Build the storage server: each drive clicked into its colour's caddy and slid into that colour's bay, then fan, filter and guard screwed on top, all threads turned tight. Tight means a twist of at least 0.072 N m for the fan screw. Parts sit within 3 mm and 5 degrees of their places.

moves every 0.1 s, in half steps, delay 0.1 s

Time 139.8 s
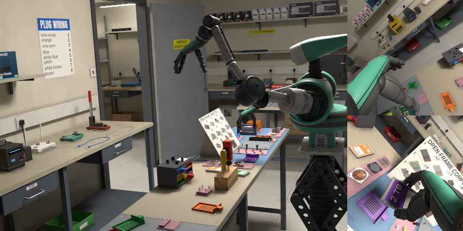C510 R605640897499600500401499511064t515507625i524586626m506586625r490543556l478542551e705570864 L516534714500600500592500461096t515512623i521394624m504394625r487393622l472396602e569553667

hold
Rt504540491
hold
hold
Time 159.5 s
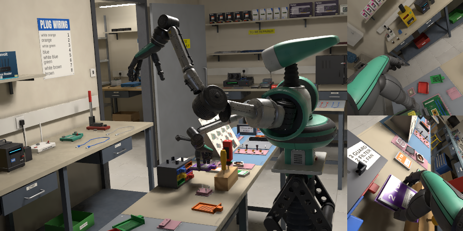C510 R526668794504600497549501587071t515504625i524589625m506589625r490543556l478542551e592597790 L471534655500600500592500460096t515512623i521394624m504394625r487393622l472396602e524553607

R483520510
R486510509500500500500
R490502506
hold
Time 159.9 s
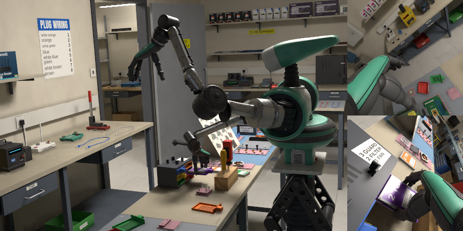C510 R523672795505600496549501587071t515504625i524589625m506589625r490543556l478542551e589598787 L471534655500600500592500460096t515512623i521394624m504394625r487393622l472396602e524553607

hold
hold
R498498500
R493498503
R491498504
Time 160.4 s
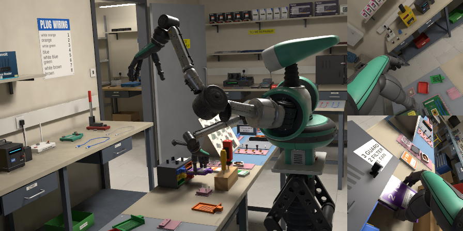C510 R523672796505600496549501587071t515504625i524589625m506589625r490543556l478542551e588598786 L471534655500600500592500460096t515512623i521394624m504394625r487393622l472396602e524553607

R490498506
R490498506501500502500
R490498506
R491498504501500502500
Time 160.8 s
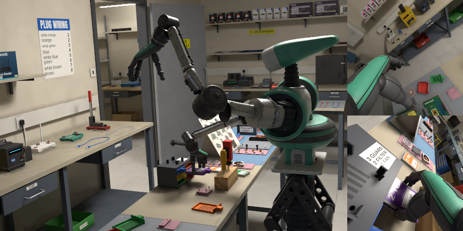C510 R520673797504600497549501587071t515504625i524589625m506589625r490543556l478542551e587598785 L471534655500600500592500460096t515512623i521394624m504394625r487393622l472396602e524553607

R491498504
R491498504
R490498506
R490498506
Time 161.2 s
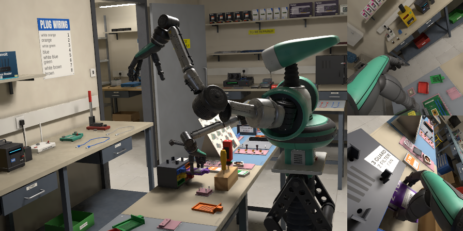C510 R518673798503600497549501587071t515504625i524589625m506589625r490543556l478542551e585598784 L471534655500600500592500460096t515512623i521394624m504394625r487393622l472396602e524553607

R490498506501500502500
R491498504
R490498506
R490498506
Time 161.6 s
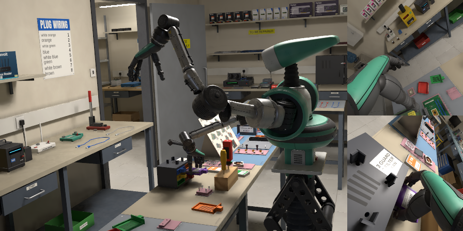C510 R516673799502600498549501587071t515504625i524589625m506589625r490543556l478542551e584598782 L471534655500600500592500460096t515512623i521394624m504394625r487393622l472396602e524553607

R491498504
R493498503
Rt502543492
hold
